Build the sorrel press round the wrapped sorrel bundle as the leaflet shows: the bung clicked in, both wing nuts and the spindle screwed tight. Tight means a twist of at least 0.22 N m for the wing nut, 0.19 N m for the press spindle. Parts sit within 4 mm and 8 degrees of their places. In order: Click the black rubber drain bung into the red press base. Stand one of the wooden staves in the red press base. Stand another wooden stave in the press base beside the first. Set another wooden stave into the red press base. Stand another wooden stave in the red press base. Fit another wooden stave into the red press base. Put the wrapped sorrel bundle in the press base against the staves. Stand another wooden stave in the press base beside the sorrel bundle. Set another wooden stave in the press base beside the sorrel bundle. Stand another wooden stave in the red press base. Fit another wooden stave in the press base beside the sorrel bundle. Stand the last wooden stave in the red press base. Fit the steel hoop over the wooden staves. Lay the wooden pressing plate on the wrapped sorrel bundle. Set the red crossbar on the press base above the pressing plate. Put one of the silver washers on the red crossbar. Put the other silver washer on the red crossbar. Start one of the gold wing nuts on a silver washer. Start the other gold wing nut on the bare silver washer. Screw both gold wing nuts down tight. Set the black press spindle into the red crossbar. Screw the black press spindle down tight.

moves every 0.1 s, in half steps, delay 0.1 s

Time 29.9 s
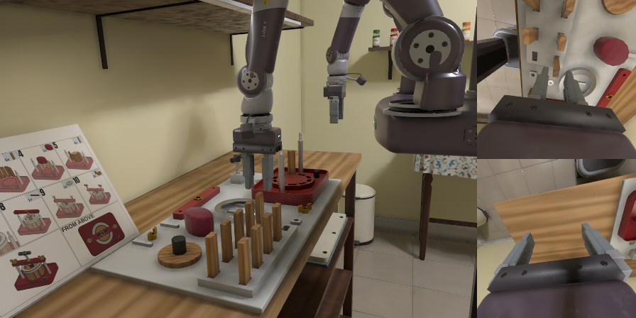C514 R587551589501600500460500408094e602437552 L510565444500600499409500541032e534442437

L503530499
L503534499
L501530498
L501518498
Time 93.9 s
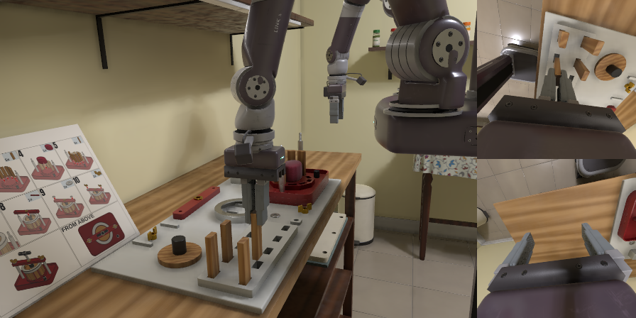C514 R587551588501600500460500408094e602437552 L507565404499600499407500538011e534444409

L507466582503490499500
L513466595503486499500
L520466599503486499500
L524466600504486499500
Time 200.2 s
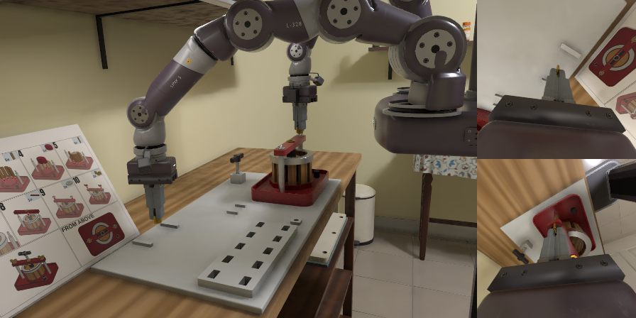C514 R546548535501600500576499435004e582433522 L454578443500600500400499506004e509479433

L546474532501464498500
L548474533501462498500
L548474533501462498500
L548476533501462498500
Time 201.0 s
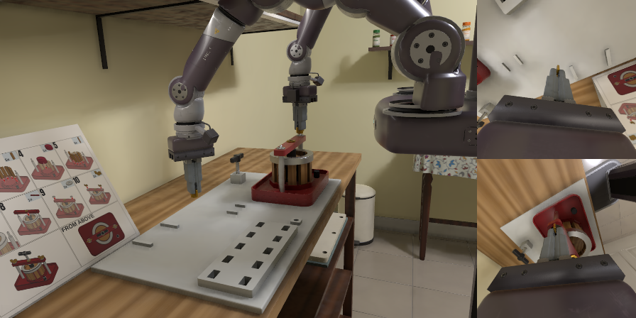C514 R546548535501600500576499435004e582433522 L475569457500600500414500448004e521460442

L546476532500462500500
L546462532500464500500
L546454532501464498500
L548458533501462498500
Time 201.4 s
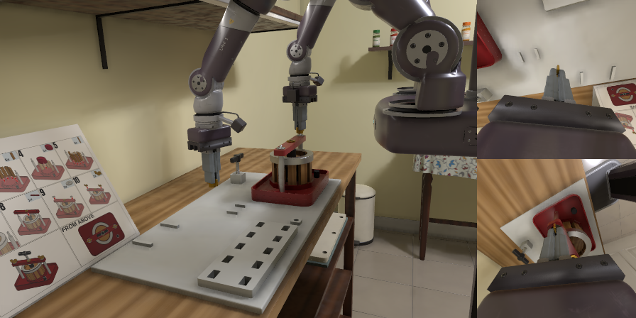C514 R546548535501600500576499435004e582433522 L484564463499600500430499429004e527454445

L548468533501462498500
L546474532501464498500
L546476532501464498500
L546474532501464498500
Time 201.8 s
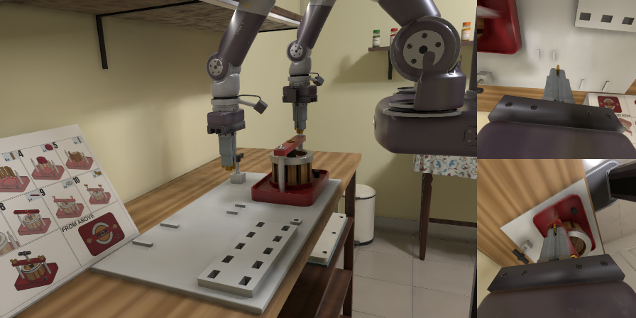C514 R546548535501600500576499435004e582433522 L494557470500600500453500412004e534447448

L546474532503462499500
L548474533503462499500
L548474533501464498500
L546474532500464500500
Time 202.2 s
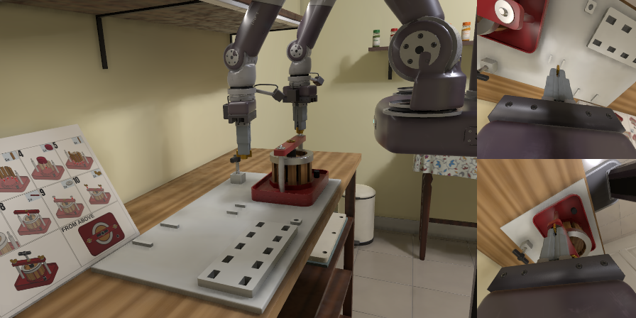C514 R546548535501600500576499435004e582433522 L504551477500600500480500402004e542442450

L546474532500462500500
L548476533501462498500
L547478530501464498500
L541484528501468498500
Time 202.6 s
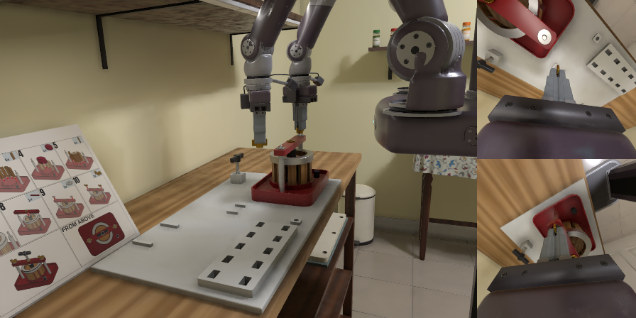C514 R546548535501600500576499435004e582433522 L514546484500600500508500400004e549438452

L536494525501472498500
L526504517501480498500
L516510509502490501500
L507508504502496501500
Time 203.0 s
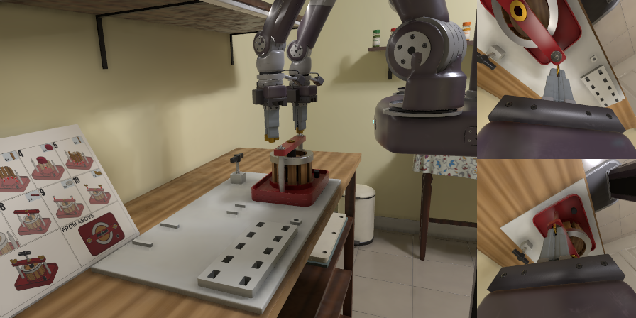C514 R546548535501600500576499435004e582433522 L521545489500600500529499404004e553437454

hold
hold
hold
hold
hold
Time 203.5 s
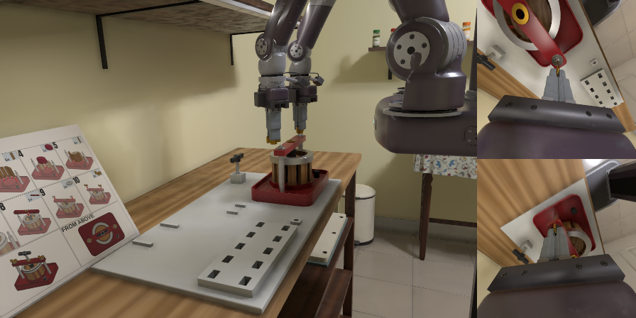C514 R546548535501600500576499435004e582433522 L522546489500600500530500405004e553437455

hold
L504500501
L508500502
L511500504
L513500504498500499500
L513498504
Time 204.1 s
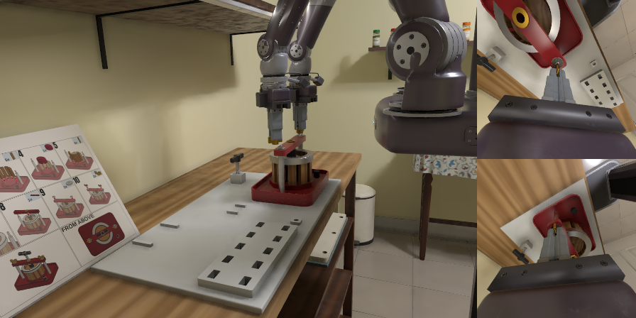C514 R546548535501600500576499435004e582433522 L523547490500600500530500405004e554437455

L511498504
L512500502
L513500504
L510502503
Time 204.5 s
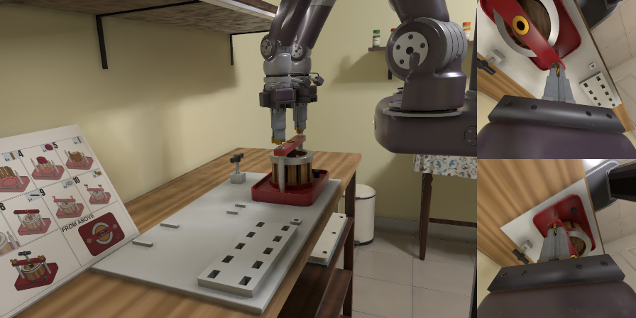C514 R546548535501600500576499435004e582433522 L526547491500600499530499405004e555437456

L506506500
L503508499
L502510501
L500510500
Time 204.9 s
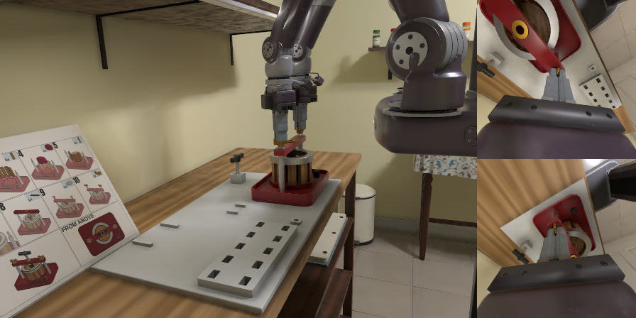C514 R546548535501600500576499435004e582433522 L527548491501600499530499405004e555438457

L501498498500500500500
hold
R503498499
hold
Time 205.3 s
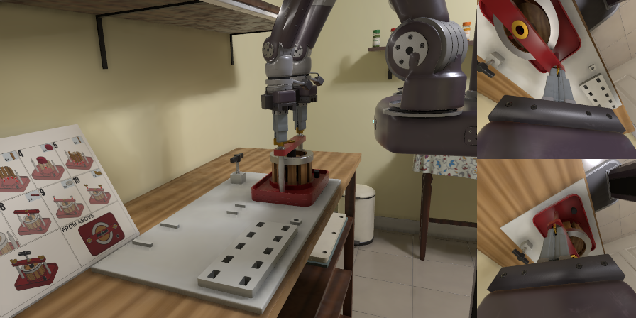C514 R546548535501600500576499435004e582433522 L527548491501600499530499405004e555438457

hold
hold
R503500499500516500500 L500500500500516500500
R502500501500536500500 L500500500500536500500
R502502501500566500500 L500502500500566500500
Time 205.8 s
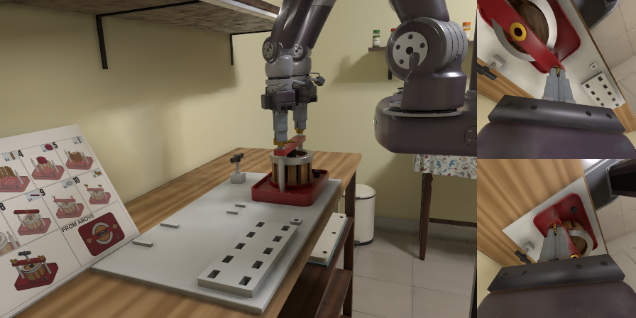C514 R546548535501600500567499426004e582433522 L527548491501600499518499402004e554438457

R502502501500594500500 L500502500500594500500
R502502501500608500500 L500502500500608500500
R502502501500610500500 L500500500502610501500
R502500501500608500500 L500500500502610501500
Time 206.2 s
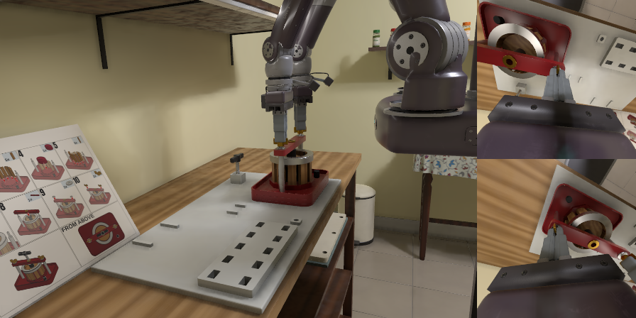C514 R546548535501600500507500400004e582433522 L527548491501600499454500411004e554438457

R502500501500608500500 L500500500500610500500
R502500501500610500500 L500500500500608500500
R502500501500610500500 L500500500502608501500
R502500501500610500500 L500500500502610501500
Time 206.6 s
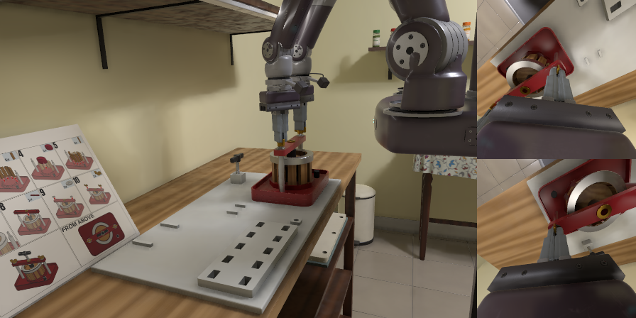C514 R546548535501600500432500427004e582433522 L527548491501600499404501473004e554438457

R502500501501610498500 L500500500502610501500
R502500501501610498500 L502500501502608501500
R502500501502610501500 L502500501502608501500
R502500501502610501500 L502500501502608501500
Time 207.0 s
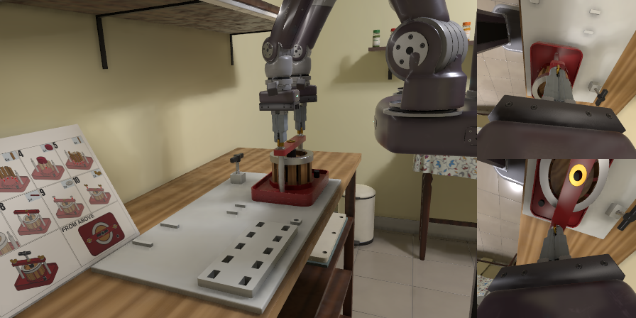C514 R546548535501600500401501511004e582433522 L526548491501600499421501562004e554438457

R502500501500608500500 L502500501503608499500
R502500501502608501500 L502500501503608499500
R502500501503608499500 L502500501503610499500
R502500501500608500500 L502500501501610498500
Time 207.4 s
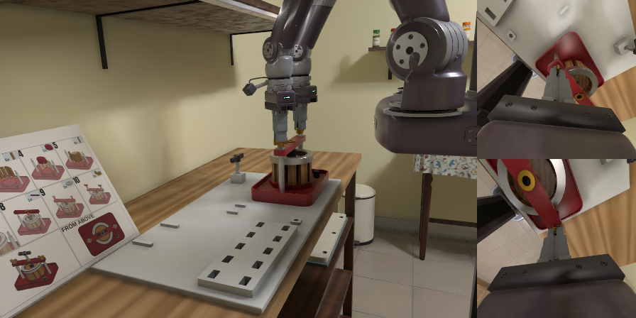C514 R546548535501600500433501574004e582433522 L526549491500600499481501598004e555438457

R502500501501604498500 L503500499501604498500
R502498501503578499500 L503498499501578498500
R502494501503548499500 L503494499501548498500
R502494501500524500500 L503494499501524498500
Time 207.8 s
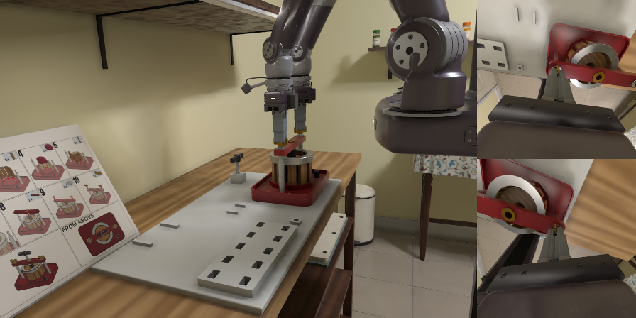C514 R546548535501600500493500600004e582433522 L526549491500600499546500589004e555438457

hold
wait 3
R503498499500500500500 L503498499500500500500
hold
hold
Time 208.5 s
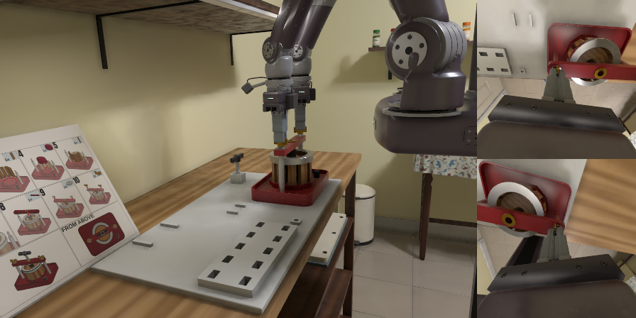C514 R546548535501600500500500600004e582433522 L526549491500600500552500585004e555438457

hold
R503496499500454500540 L503496499498454499540
R503494499500408500540 L503494499498410499540
R502496501500394500530 L503496499500396500533
R503498499500394500500 L501498498500396500500
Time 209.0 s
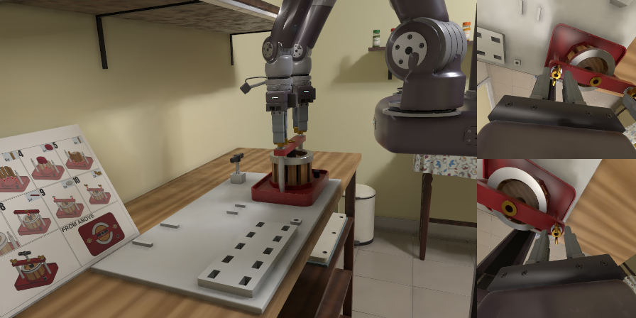C514 R546548535501600500467501594044e582433522 L526548492501600499521501598043e555438457

R501498498500396500500 L501498498500396500500
R501498498500396500500 L501498498500394500500
R503498499500394500500 L503500499498394499500
R503498499500394500500 L503500499498396499500
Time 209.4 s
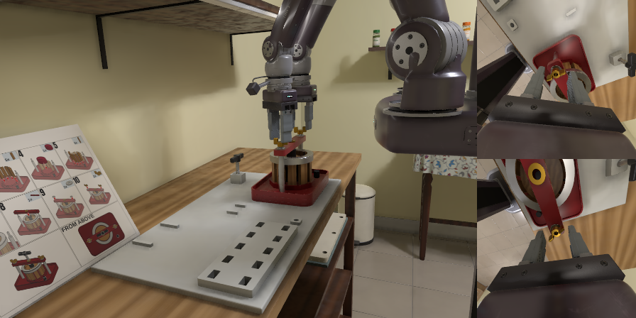C514 R546548536501600500409501542046e582433522 L526548492500600500445501583045e555438456

R503500499500396500500 L503498499500396500500
R501500498500396500500 L501498498500394500500
R501498498500394500500 L501498498500394500500
R503498499500394500500 L503498499500396500500
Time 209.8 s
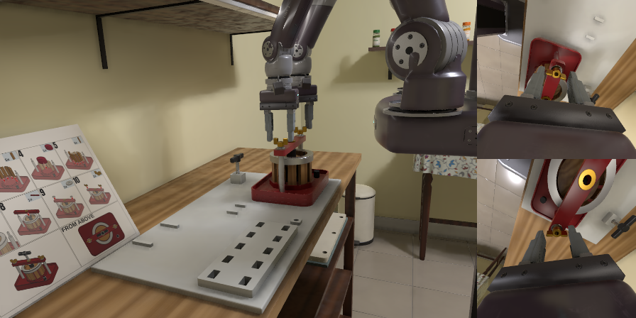C514 R546548536501600500411501455046e582433521 L526548492501600499400501508045e555438457

R503498499498396499500 L503498499500396500500
R503498499498396499500 L503500499500394500500
R501498498500396500500 L501500498500394500500
R501500498500400500500 L501500496500400500500
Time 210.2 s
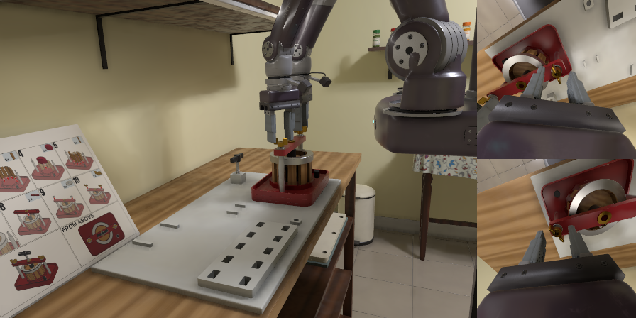C514 R546548536501600500461500408046e582433522 L526548492501600499418500442045e555438457

R503510499500422500500 L503510497500424500500
R503520499500458500460 L503520499500458500460
R501514498502522501460 L500514500500522500460
R501504498502582501472 L500504500500582500460
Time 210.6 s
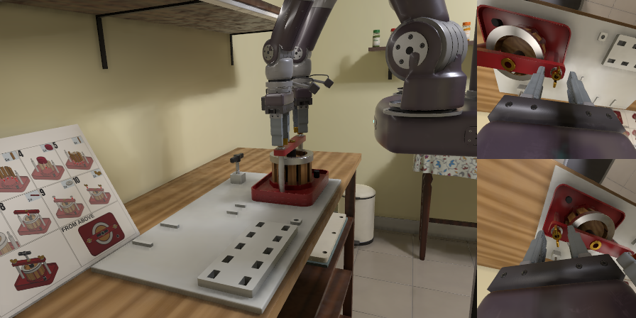C514 R546551535502600500513499401017e581435522 L527551491501600499460499409028e554440458

R500500500502608501500 L503498499500606500483
R500500500500612500500 L503498499500610500500
R502500501502612501500 L503498499500610500500
R502500501502612501500 L501498498500610500500
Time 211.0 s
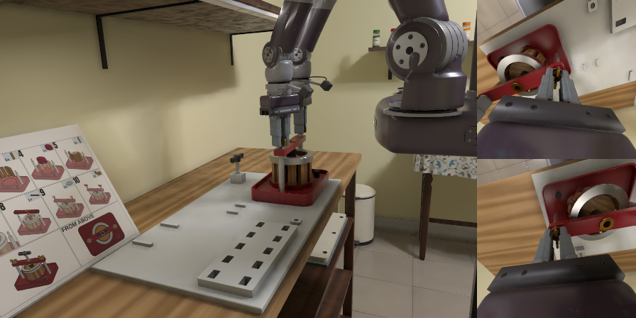C514 R546551535502600500449500414017e581435522 L527551491501600499411500454017e554440458

R502500501502612501500 L501498498500610500500
R502500501502612501500 L501498498501610498500
R502500501502612501500 L501498498501612498500
R502500501500612500500 L501498498502610501500
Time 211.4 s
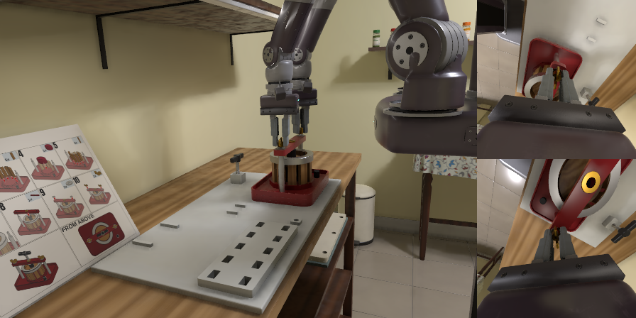C514 R546551535501600500402501480017e581435522 L527551491501600499406501535017e553440458

R502500501500612500500 L501498498502610501500
R504500501503612499500 L501498498500610500500
R504500501503612499500 L501498498500610500500
R504500501501612498500 L501498498502610501500
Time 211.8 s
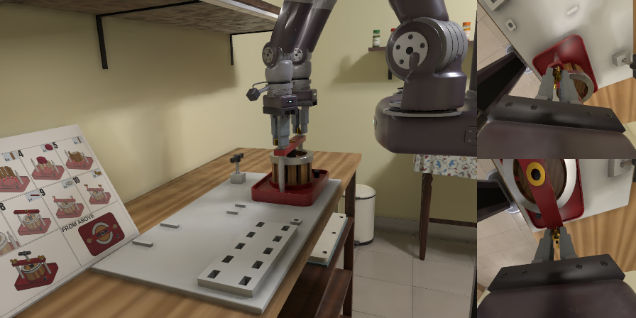C514 R546551535501600500420501560017e581435522 L527551491501600499464501593017e553440458

R504500501500614500500 L500498500502610501500
R504500501503598499529 L500498500502594501529
R504500501501520498500 L500498500500518500500
R504500499500436500500 L500498500500434500500
